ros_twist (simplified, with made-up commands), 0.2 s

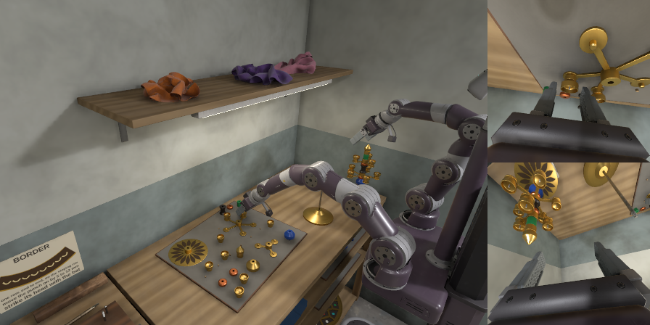R 373 -271 378, 59 -15 -79, 25 97 0, 94. L 705 150 45, 61 -4 -79, 7 100 0, 45. Base. Camera -61 1011 843, 60 -67 -43, -74 -67 2

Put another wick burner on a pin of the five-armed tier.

right_twist: {linear: {x: 0.000, y: 0.000, z: 0.000}, angular: {x: 0.00, y: 0.00, z: 0.00}}
right_gripper: {position: 0.094}
left_twist: {linear: {x: 0.000, y: 0.002, z: 0.022}, angular: {x: 0.00, y: 0.00, z: 0.00}}
left_gripper: {position: 0.045}
cmd_vel: {linear: {x: 0.000, y: 0.000}, angular: {z: 0.00}}
